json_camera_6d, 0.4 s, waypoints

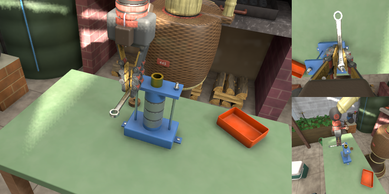R -38 -29 588, -6 78 62, -94 -26 24, 13. Camera 547, 6 -78 -62
{"arm": {"position": [-0.038, -0.029, 0.588], "rotation": [-0.344, 0.571, -0.746, -0.937, -0.255, 0.237], "gripper": 0.013}}

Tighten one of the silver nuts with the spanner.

{"arm": {"position": [-0.060, -0.039, 0.598], "rotation": [-0.731, 0.391, -0.559, -0.680, -0.489, 0.547], "gripper": 0.000}}
